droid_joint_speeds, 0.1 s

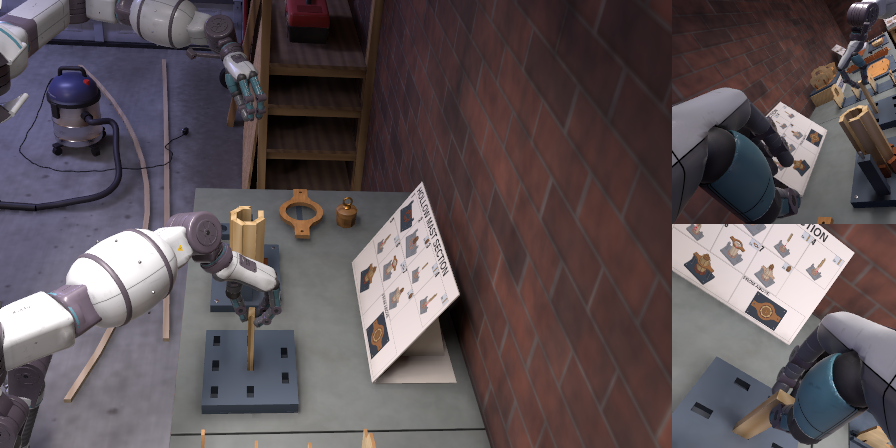R joints 92 57 -81 113 52 -67 55, 712 -217 179, -1 0 -100, 99 11 -1, 7, tips 22 43 153, 30 71 154, 6 70 155. L joints 100 88 -87 104 149 -43 -70, 629 416 303, 28 -41 -87, -49 72 -50, 26, tips 21 -35 153, 30 -81 154, 5 -81 155. Torso joints 521. Base. Camera 821 -1391 1273, 3 81 -59, 100 2 8

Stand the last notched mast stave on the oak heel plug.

[0.11, 0.01, 0.08, 0.04, 0.14, -0.13, -0.06, 1.00, 0.000, 0.000, 0.000, 0.000, 0.000, 0.000, 0.000, 0.000, 0.000, 0.00, 0.00, 0.00, 0.00, 0.00, 0.00, -0.01, 0.78, 0.000, 0.000, 0.000, 0.000, 0.000, 0.000, 0.000, 0.000, 0.000, 0.000, 0.000, 0.000, 0.00]
